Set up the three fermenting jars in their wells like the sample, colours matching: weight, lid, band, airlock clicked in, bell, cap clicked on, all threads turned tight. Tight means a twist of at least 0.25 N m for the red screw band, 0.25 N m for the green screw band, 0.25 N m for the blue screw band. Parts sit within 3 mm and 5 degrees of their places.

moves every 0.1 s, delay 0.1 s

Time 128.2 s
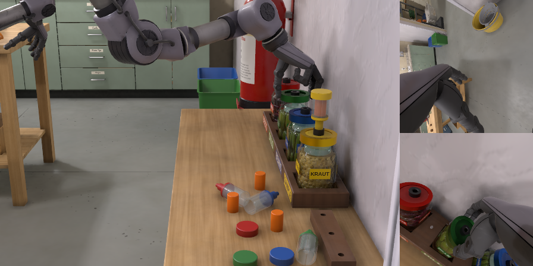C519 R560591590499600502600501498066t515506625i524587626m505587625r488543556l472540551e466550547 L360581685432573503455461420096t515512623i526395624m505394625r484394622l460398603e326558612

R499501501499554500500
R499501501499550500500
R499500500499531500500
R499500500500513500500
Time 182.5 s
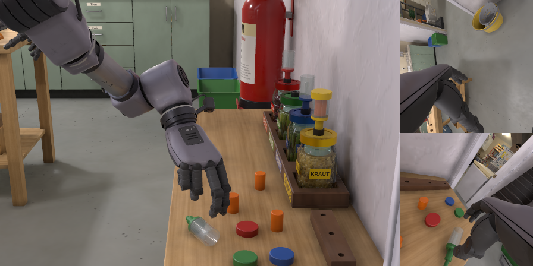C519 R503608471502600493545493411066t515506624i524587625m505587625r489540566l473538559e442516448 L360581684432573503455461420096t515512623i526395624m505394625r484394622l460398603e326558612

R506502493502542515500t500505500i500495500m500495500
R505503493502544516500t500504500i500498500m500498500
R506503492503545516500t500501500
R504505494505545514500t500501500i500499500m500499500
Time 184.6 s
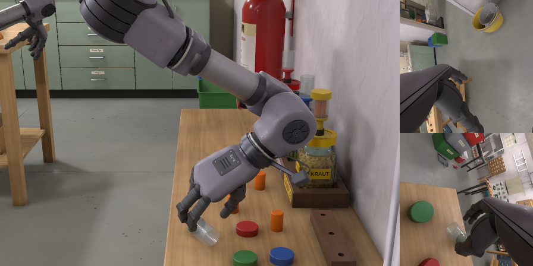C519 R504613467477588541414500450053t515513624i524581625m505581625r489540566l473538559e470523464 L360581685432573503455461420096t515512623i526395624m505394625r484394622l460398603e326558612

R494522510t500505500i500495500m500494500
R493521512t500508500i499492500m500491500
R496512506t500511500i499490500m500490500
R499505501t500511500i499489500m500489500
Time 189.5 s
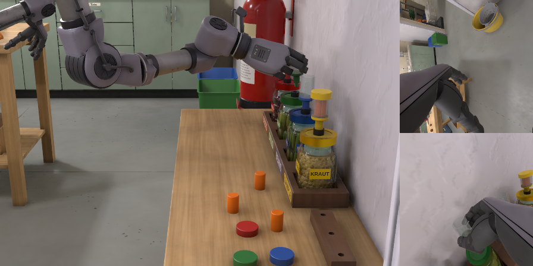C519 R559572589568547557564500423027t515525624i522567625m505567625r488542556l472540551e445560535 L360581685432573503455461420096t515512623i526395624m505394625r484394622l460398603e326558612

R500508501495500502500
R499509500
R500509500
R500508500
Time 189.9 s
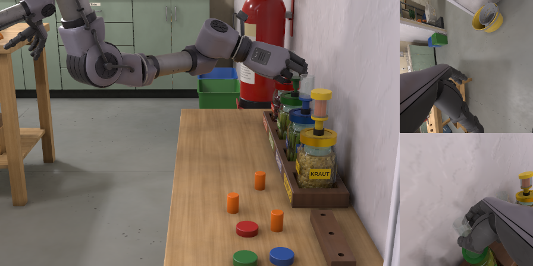C519 R559575589567552554564497423027t515525624i522567625m505567625r488542556l472540551e446560536 L360581685432573503455461420096t515512623i526395624m505394625r484394622l460398603e326558612

R500505500
hold
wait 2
R500500500t503523493i499488497m500489496
Rt501508498i500496499m500496499
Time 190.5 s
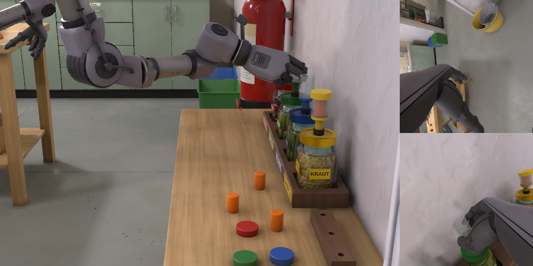C519 R559578589567552554564497423027t515525624i522567625m505567625r488542556l472540551e446560536 L360581685432573503455461420096t515512623i526395624m505394625r484394622l460398603e326558612

Rt500499500i500501500m500501500
hold
Ri500501500
R500500500500500501500t500499500m500501500
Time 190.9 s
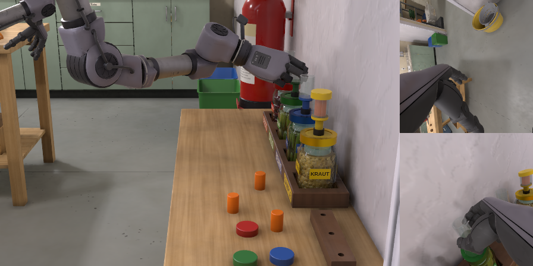C519 R559578589567552554564497423031t515523624i522569625m505569625r488542556l472540551e446560536 L360581685432573503455461420096t515512623i526395624m505394625r484394622l460398603e326558612

R501499500497500505500t500498500i500503500m500503500
R501498501493501510500t500496500i500505500m500505500r500499503l500499502
R502497502492501512500i500504500m500504500r500499505l500499504
R502497502491500513500t500499500m500502500r500498506l500499504
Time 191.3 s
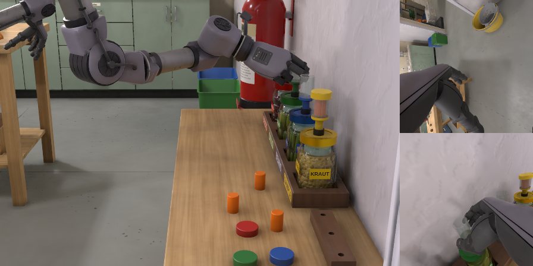C519 R559578589562561550564498423037t515520624i523572625m505573625r488542558l472539552e447559538 L360581684432573503455461420096t515512623i526395624m505394625r484394622l460398603e326558612

R502498501491500513500r500499506l500499505
R501497501492500512500l500499504
R500498501495500507500r500500503l500499503
hold
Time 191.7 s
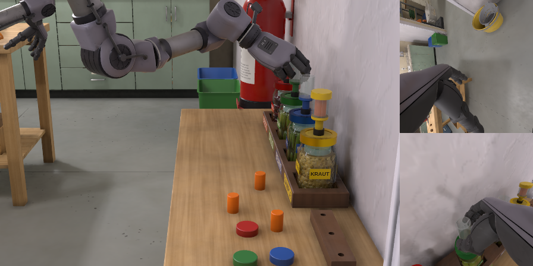C519 R559577589550575542564500423039t515520624i523573625m505574625r489540565l473538558e452557544 L360581685432573503455461420096t515512623i526395624m505394625r484394622l460398603e326558612

R500501500499500501500
Rl500500501
hold
hold
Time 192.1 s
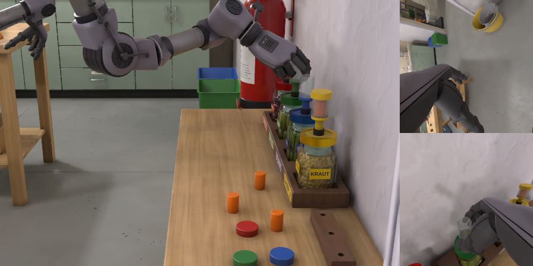C519 R559577589549577541564500423039t515520624i523573625m505574625r489540566l473538559e453556545 L360581685432573503455461420096t515512623i526395624m505394625r484394622l460398603e326558612

hold
hold
R500499500
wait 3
Rt500503500i500496500m500496500
R501500499501500501500t500504500i500495500m500495500
Rt500504500i500495500m500495500
Rt500504500i499495500m500495500
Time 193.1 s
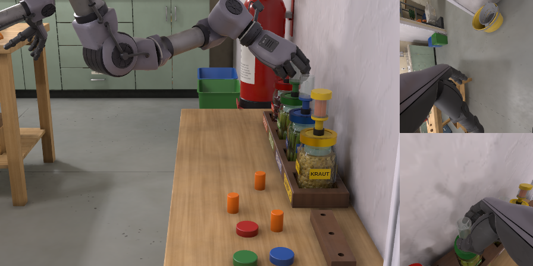C519 R560577589549577542564501423033t515522624i523570625m505571625r489540566l473538560e453556545 L360581685432573503455461420096t515512623i526395624m505394625r484394622l460398603e326558612

Rt500499500i499495500m500495500
Ri500497500m500500499
Rt501520495i499491497m500491496r500500499l500500499
Rt504540484i499483493m500483492r500500497l500500497
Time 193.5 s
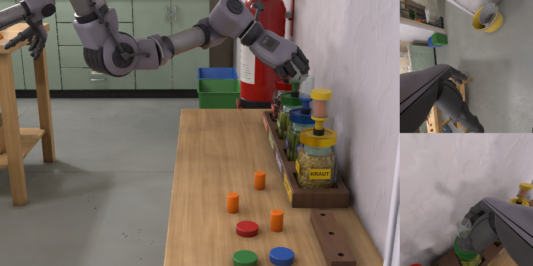C519 R560577589548577542564501423030t515521624i522566626m505567626r489540566l473538560e453556544 L360581685432573503455461420096t515512623i526395624m505394625r484394622l460398603e326558612

Rt507551473i498476490m500476489
R500501500i498475490m500476488r500500497
R499504500499500500500t507548474i498474489m500475487r500500497l500500498
R497508500498500500500l500500498
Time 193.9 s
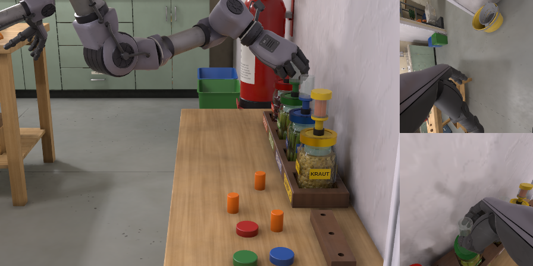C519 R560577589548577542564501423025t515527623i522566625m505567625r489540563l473538557e453556544 L360581685432573503455461420096t515512623i526395624m505394625r484394622l460398603e326558612

R495513499498500501500m500474488r500500497l500500498
R494517497498500503500r500501497l500500498
R493520496498500504500
R492523496498500504500m500475488r500501498l500501498
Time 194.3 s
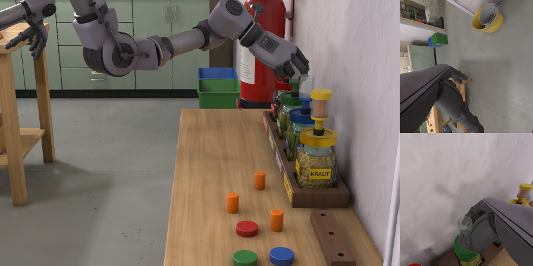C519 R560578589549577541565500424024t516527624i522566625m505567624r489541559l473538555e452556545 L361581685432574503455461420096t515512623i526395624m505394625r484394622l460398603e326558612

R492523497498500504500
R492521497
R494514498499500503500r500501499l500501498
R496507499501501501500
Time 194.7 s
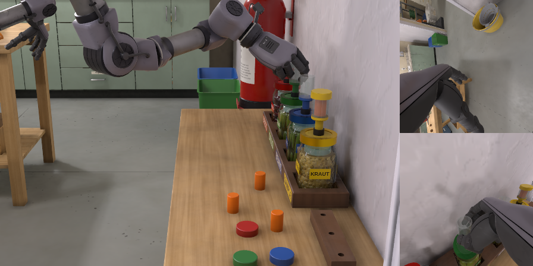C519 R560578589548578540565499424024t518527624i522566625m505567624r488541557l473539553e452556544 L361582685432574503455461420096t515512623i526395624m505394625r484394622l460398603e326558612

R498502500502501500500
R500497501502501499500
R501496501
R501495500
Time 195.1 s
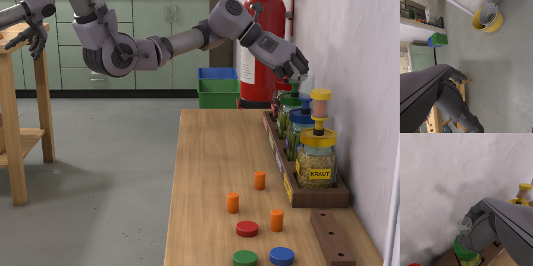C519 R559578589549577541564500423024t516527624i522566625m505567624r488542556l472539551e452556545 L360582685432574503455461420096t515512623i526395624m505394625r484394622l460398603e326558612

hold
hold
Rt509547473m500474487r500501499l500501500
hold
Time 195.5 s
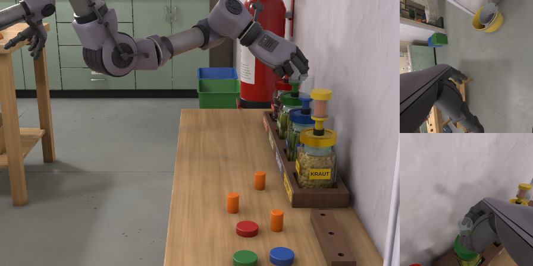C519 R559577589549577541564500423025t514527623i522566625m505568625r488542556l472539551e453556545 L360581685432573503455461420096t515512623i526395624m505394625r484394622l460398603e326558612

Rt507537484i498480493m500480491
R500499500t502514496i499493498m500493497r500499501
R500501500t499500500i500501500m500500501r500499501l500499500
R500501500500499500500t499500500m500501500
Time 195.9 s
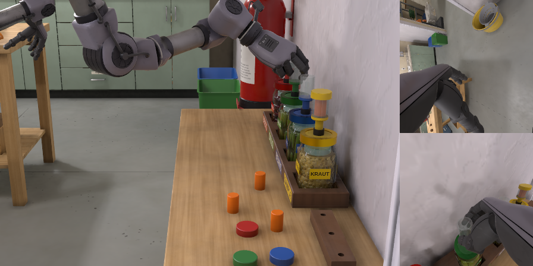C519 R560577589549577541564500423025t514527624i522566625m505568625r488543555l472540551e453556545 L360581685432573503455461420096t515512623i526395624m505394625r484394622l460398603e326558612

Rt499500500i500501500
Rt500501499m500501499
Rt500499499i500502500m500503500
Rt500494500i501507500m500507500r500499503l500499502
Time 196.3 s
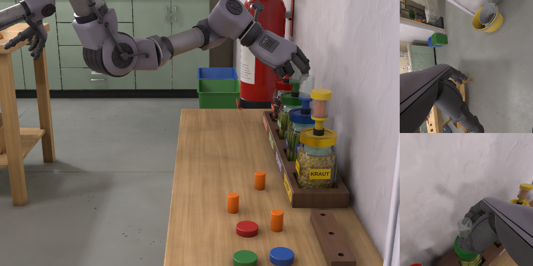C519 R560577589549576542565500424030t514524624i522568625m505570625r488542556l472539551e453556544 L360581685432573503455461420096t515512623i526395624m505394625r484394622l460398603e326558612

R498499499t501493500i501509499r500499505l500499504
R494492495t501495501i501506500m500503500r500498506l500499506
R488486490t501499500i500501500r500499505l500499505
R478488479495499502500i500498500m500498500r500499504l500499504
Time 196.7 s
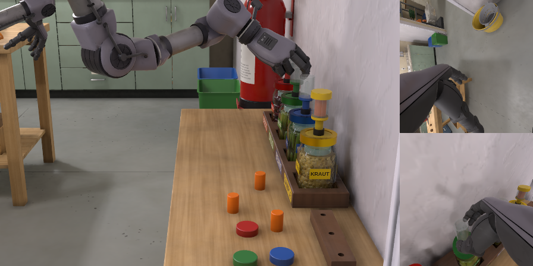C519 R558575588549576542565500424044t514517624i523577625m505576625r489541562l473538556e452557544 L360581685432573503455461420096t515512623i526395624m505394625r484394622l460398603e326558612

R471496468490496504500t501502500i500498500r500500503
R468510459487494506500l500500502
R469522453486493507500
R474528451486492508500r500500501
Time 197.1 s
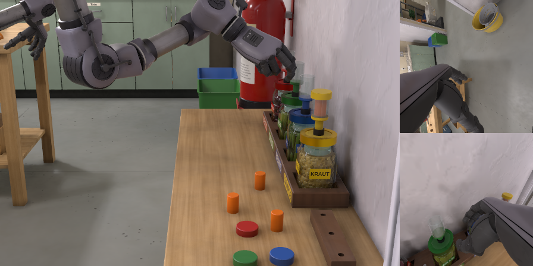C519 R546576573542584533569494428040t515519624i523575625m505574625r489540565l473538559e444560535 L360581685432574503455461420096t515512623i526395624m505394625r484394622l460398603e326558612

R478531448486490509500
R484532449486489509500
R486534448486489510500
R489535448487488511500
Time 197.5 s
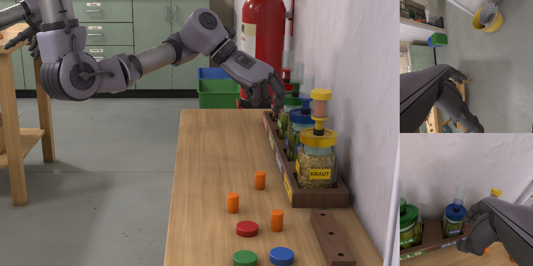C519 R537589551527594520580489441040t515519624i523575625m505574625r489540566l473538560e438562513 L360581685432574503455461420096t515512623i526395624m505394625r484394622l460398603e326558612

R492535449487487512500
R495533456488488512500
R496530465490489511500
R498525475493491509500
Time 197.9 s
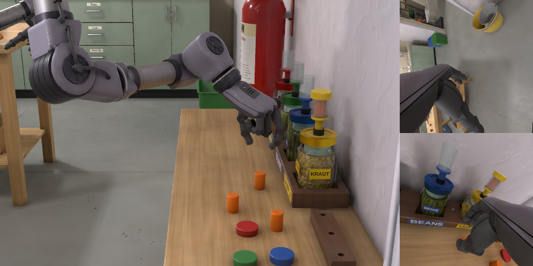C519 R533604531508600506591495458040t515519624i523575625m505574625r489540566l473538560e440556491 L360581685432574503455461420096t515512623i526395624m505394625r484394622l460398603e326558612

R500517485495493506500
R501509494
R500503498499499501500
hold
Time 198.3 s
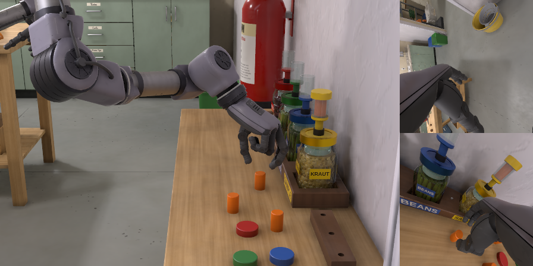C519 R532610525501600500594499466040t515519624i523575625m505574625r489540566l473538560e442553486 L360581685432574503455461420096t515512623i526395624m505394625r484394622l460398603e326558612

hold
R500511501t500501500i500499500m500498500
R500521501t500504500i500495500m500495500
R499520501t500508500i499492500m500492500
R500510500t500510500i499490500m500490500
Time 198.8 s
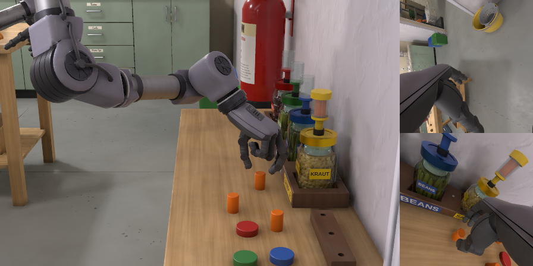C519 R532614525500600500594500466037t515520624i523573625m505572625r489540566l473538560e441554488 L360581685432573503455461420096t515512623i526395624m505394625r484394622l460398603e326558612

R501504500t500510500i499489500m500489500
Rt500510500i499495500m500495500
Rt499500500i500495500m500495500
Rt500502499i500499499m500499499r500500499l500500499
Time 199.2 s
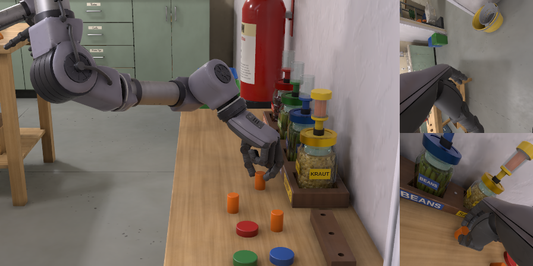C519 R533617525501600500594499466018t515530625i522563626m505562626r489540566l473538560e441555490 L360581685432573503455461420096t515512623i526395624m505394625r484394622l460398603e326558612

Rt501504498i500497499m500497498r500500497l500500497
Rt501506498i500499499
Rt501507498i500496499m500496499r500500497
R500498500t500507499r500500497l500500498
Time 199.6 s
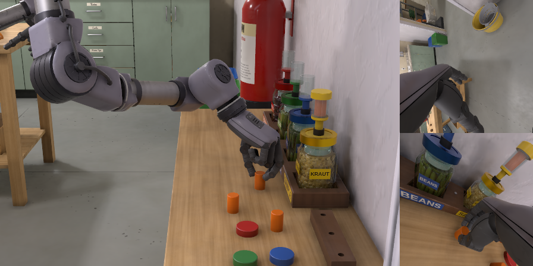C519 R532617525500600500594499466017t515529624i522562625m505561625r489540564l473538557e441555490 L360581685432573503455461420096t515512623i526395624m505394625r484394622l460398603e326558612

R500489500t500506499l500500498
R500478503500499500500r500501497
R501466515500494500500
R502458529500489500500l500501499
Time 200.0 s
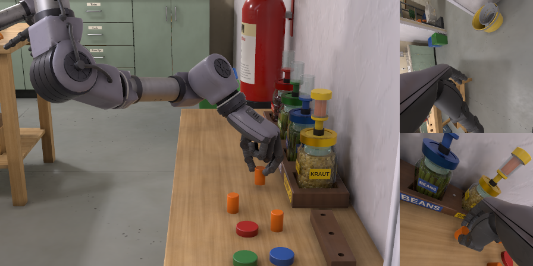C519 R532613526501600500594499466017t515529624i522562625m505561626r489541561l473538555e441554488 L360581685432573503455461420096t515512623i526395624m505394625r484394622l460398603e326558612

R504457542500487500500
R506459550500486501500
R507463554500485501500
R508464555500485500500
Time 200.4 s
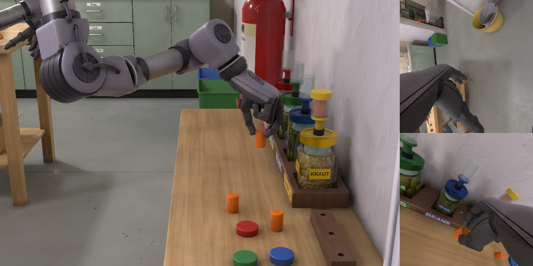C519 R534596541500600500598500483017t515529624i522562625m505561626r488541559l473539554e445556495 L360581684432573503455461420096t515512623i526395624m505394625r484394622l460398603e326558612

R508466554500486500500
R509466556501486500500
R511468554501485500500
R512469554500485500500
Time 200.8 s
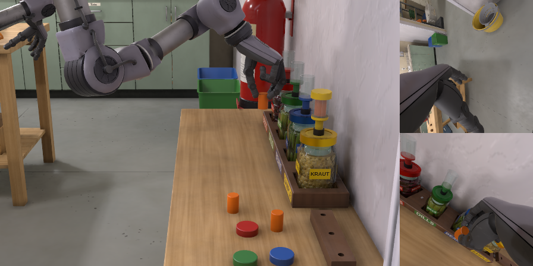C519 R537583561500600500600500501017t515529624i522562625m505561626r488541559l473539554e450560518 L360581685432573503455461420096t515512623i526395624m505394625r484394622l460398603e326558612

R514470556500485500500
R516471557500485500500
R519474556500484500500
R522477557500484500500
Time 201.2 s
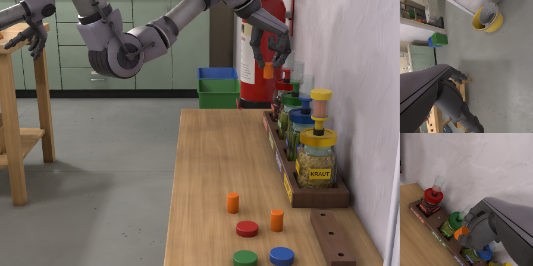C519 R543569587500600500597500525017t515529624i522562625m505561626r488541559l473539554e458555541 L360581685432573503455461420096t515512623i526395624m505394625r484394622l460398603e326558612

R524482556501484500500
R525485556501483500500
R524490550500484499500
R522494542500485499500
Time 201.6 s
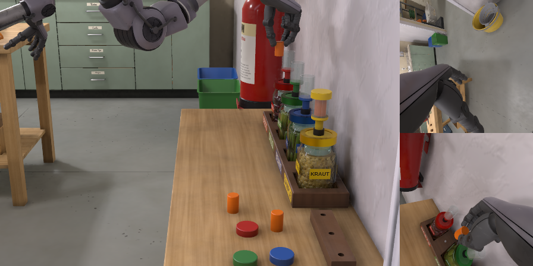C519 R551561608500600500589500545017t515529624i522562625m505561626r488541559l473539554e469543559 L360581685432573503455461420096t515512623i526395624m505394625r484394622l460398603e326558612

R516498531501488500500
R511501519501491500500
R505503509
hold
